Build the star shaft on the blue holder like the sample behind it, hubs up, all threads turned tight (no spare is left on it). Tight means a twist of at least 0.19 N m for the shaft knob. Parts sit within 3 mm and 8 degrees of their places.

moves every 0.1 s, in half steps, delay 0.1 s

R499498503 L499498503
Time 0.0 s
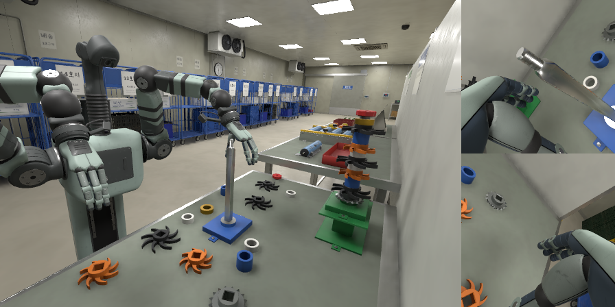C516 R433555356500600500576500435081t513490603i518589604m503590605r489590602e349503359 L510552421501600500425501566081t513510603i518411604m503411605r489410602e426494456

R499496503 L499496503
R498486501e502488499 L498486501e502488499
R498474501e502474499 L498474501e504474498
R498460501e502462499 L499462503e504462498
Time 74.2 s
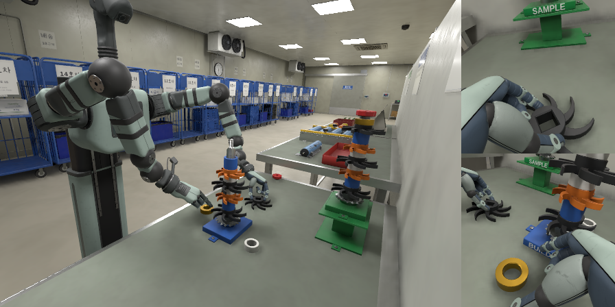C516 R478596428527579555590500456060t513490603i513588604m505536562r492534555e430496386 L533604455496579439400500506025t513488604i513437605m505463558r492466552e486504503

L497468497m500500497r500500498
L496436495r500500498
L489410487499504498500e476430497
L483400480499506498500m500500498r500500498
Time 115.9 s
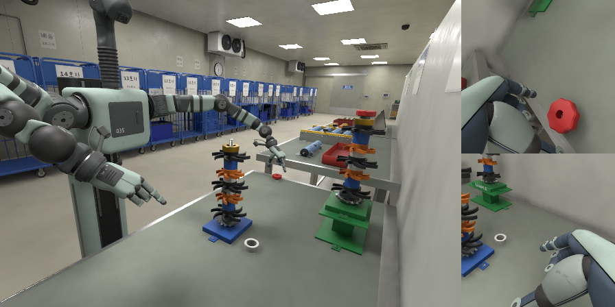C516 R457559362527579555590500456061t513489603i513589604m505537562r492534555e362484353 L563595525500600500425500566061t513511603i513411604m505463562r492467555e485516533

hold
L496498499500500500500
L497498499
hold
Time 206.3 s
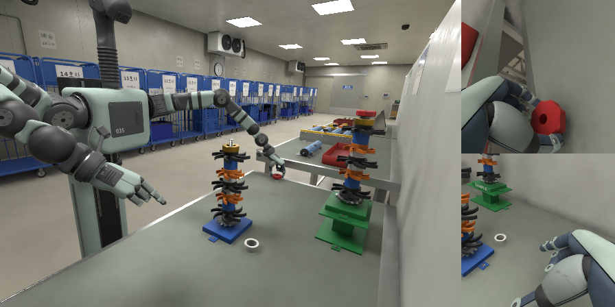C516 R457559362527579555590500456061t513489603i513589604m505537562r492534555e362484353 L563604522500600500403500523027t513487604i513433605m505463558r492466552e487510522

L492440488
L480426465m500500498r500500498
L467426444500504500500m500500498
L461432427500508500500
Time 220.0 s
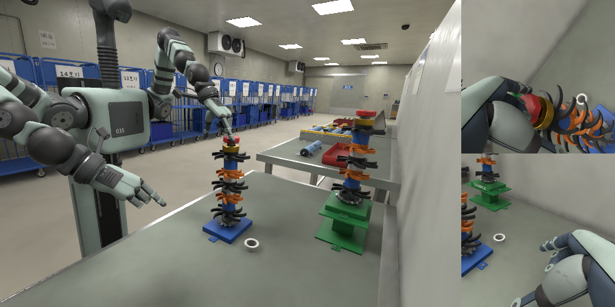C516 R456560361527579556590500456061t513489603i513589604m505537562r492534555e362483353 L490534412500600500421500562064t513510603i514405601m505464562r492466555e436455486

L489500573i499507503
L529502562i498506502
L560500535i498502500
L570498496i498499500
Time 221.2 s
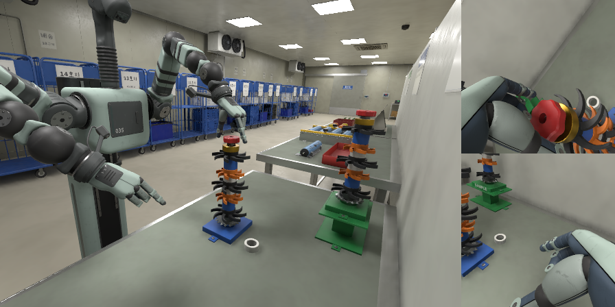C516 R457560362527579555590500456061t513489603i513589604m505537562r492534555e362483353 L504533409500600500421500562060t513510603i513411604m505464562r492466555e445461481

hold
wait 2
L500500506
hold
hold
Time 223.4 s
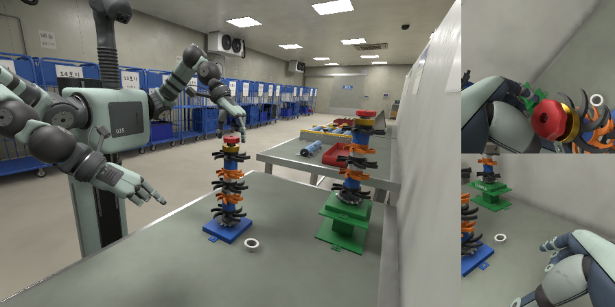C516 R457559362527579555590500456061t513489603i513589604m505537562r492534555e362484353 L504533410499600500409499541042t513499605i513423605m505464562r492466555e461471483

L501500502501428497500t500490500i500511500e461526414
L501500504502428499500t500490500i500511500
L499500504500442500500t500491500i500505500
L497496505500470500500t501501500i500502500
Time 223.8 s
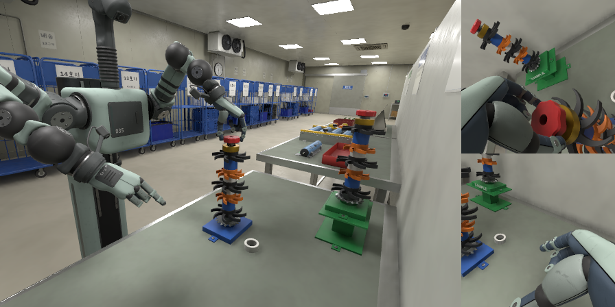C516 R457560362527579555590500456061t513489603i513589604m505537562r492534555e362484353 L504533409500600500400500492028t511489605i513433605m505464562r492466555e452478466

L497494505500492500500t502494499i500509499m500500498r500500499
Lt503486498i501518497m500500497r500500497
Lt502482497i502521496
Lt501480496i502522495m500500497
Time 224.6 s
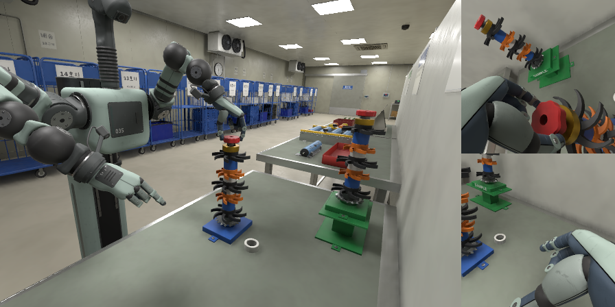C516 R457560362527579555590500456061t513489603i513589604m505537562r492534555e362483353 L504533410500600500400500505027t514488605i512434605m506464557r492466551e453474471

L497498503498544501500m500500497r500500498
L497498503498546501500
L497496503500546500500
L497496503500546500500t498481496m500499499r500499498
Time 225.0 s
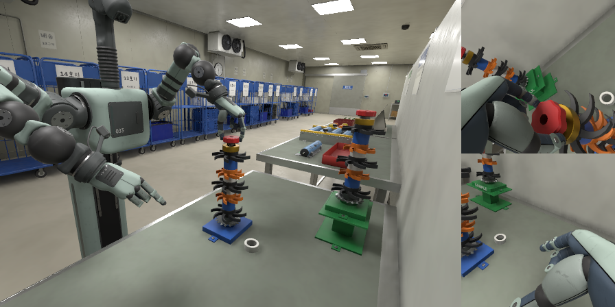C516 R457560362527579555590500456061t513489603i513589604m505537562r492534555e362484353 L504533410500600500407500537026t515488604i512434605m506464554r492466549e459470482

L497498503498546501500
L497498503498546501500
L497496503500540500500
L497496503500530500500t494481496i504523495r500499499
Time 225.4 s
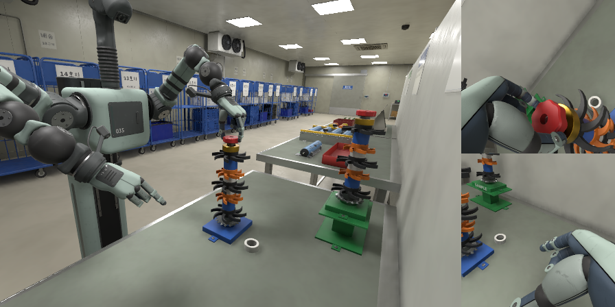C516 R457560362527579555590500456061t513489603i513589604m505537562r492534555e362484353 L504533410500600500423500564027t517488604i511434605m506463553r492465547e463470490

L497498503500520500500
L495496504500516500500
L495496504500516500500
L497498503498516501500t491481496r500499500
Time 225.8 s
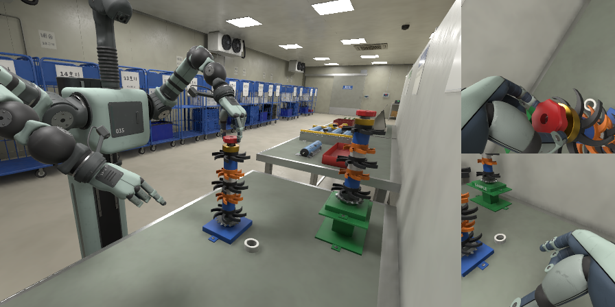C516 R457560362527579555590500456061t513489603i513589604m505537562r492534555e362484353 L504533410500600500432500573027t517488604i511434605m506463553r492464547e465470493

L497498505500494500500
hold
hold
hold
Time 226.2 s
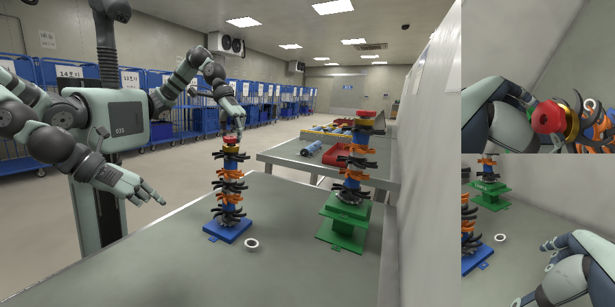C516 R457560362527579555590500456061t513489603i513589604m505537562r492534555e362484353 L504533410500600501429500571027t514488604i511434605m506463553r492464547e464470492

hold
L499496504t496490498i503514498
L499494504t499499500i500501500
Lt500501500i500499500
L499492504
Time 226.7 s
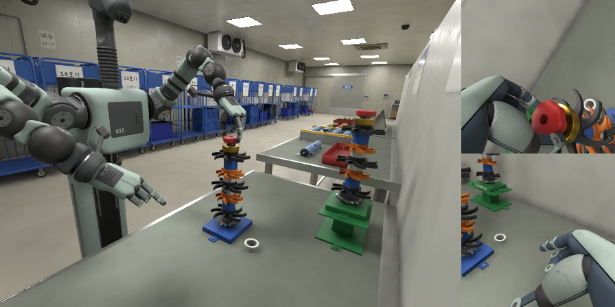C516 R457560362527579555590500456061t513489603i513589604m505537562r492534555e362484353 L504533410500600501430500571029t515489604i511432605m506463553r492464547e464470492

L499474504t499501500i500499500
L498456507
L498448526498500501500t500504500i500496500
L499450549497498503500t499507500i501493500m500501504r500501504
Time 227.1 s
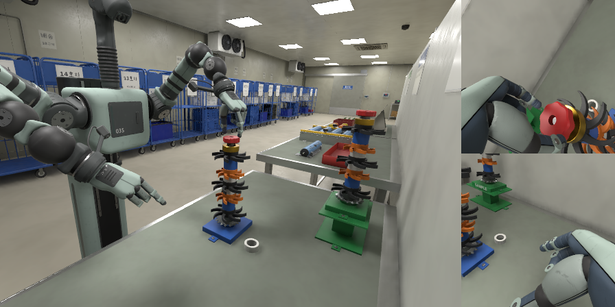C516 R457560362527579555590500456061t513489603i513589604m505537562r492534555e362484353 L504526411500600500430500571030t514490604i511431605m506463553r492464547e462467495

L504470575494494506500t499510500i501491500m500501506
L506494593490490508500t499511500i501490500m500501507r500501504
L506508599489488510500t499511500i501490500m500500505r500501504
L503508598487488511500t500511499i501490499m500500503r500501504
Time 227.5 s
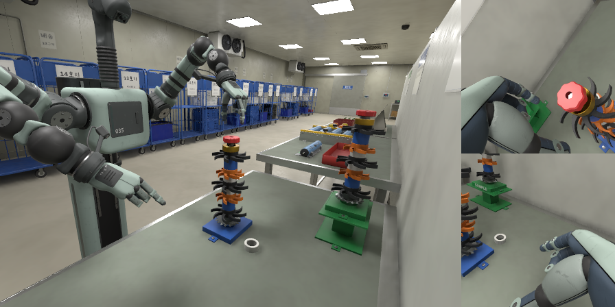C516 R457560362527579555590500456061t513489603i513589604m505537562r492534555e362484353 L505522427496600494426501567047t513501605i512420606m506464559r492465551e464466514

L502508594489488510500i501493498m500500502r500501504e512526599
L502506588491490509500t500504499
L503504573492492507500
L502504556494494506500
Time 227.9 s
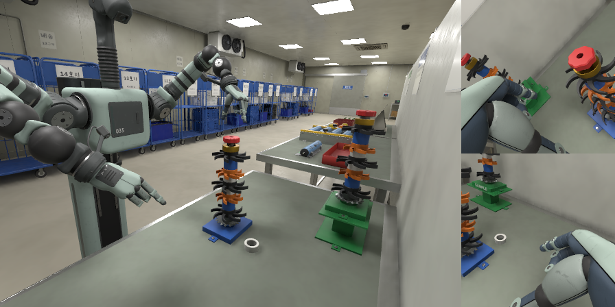C516 R457560362527579555590500456061t513489603i513589604m505537562r492534555e362484353 L505524446490598485421501561058t513510604i513414605m505464562r492466555e465472534

L500504532497496503500
hold
hold
hold
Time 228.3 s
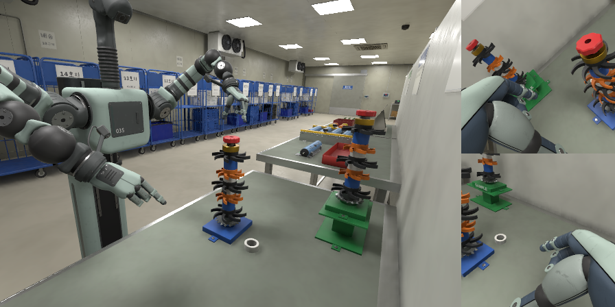C516 R457559362527579555590500456061t513489603i513589604m505537562r492534555e362484353 L506524451488598483419501559058t513510603i513414605m505464562r492466555e464473538

L498498501
hold
hold
hold
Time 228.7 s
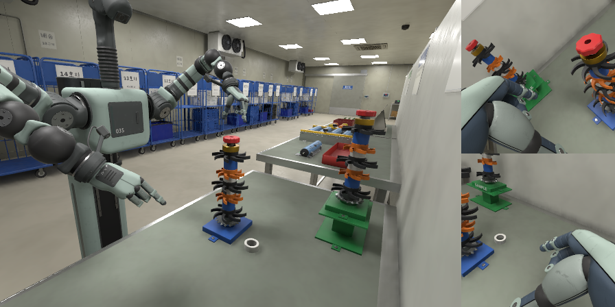C516 R457560362527579555590500456061t513489603i513589604m505537562r492534555e362484353 L506524451488598483419501559058t513510603i513414605m505464562r492466555e464473538

hold
hold
hold
hold
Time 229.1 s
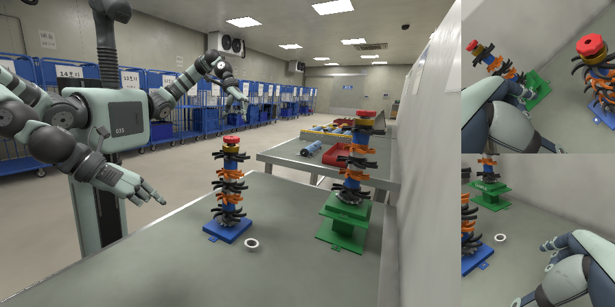C516 R457560362527579555590500456061t513489603i513589604m505537562r492534555e362484353 L506524451488598483419501559058t513510603i513414605m505464562r492466555e464473538

hold
hold
hold
hold
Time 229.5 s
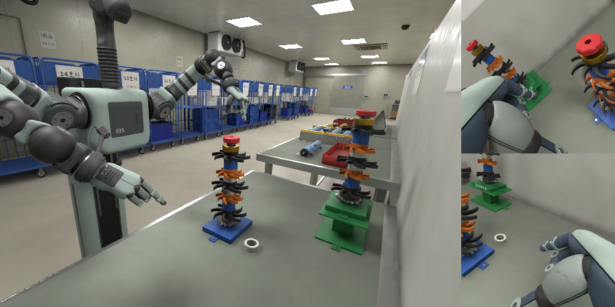C516 R457560362527579555590500456061t513489603i513589604m505537562r492534555e362484353 L506524451488598483419501559058t513510603i513414605m505464562r492466555e464473538

done
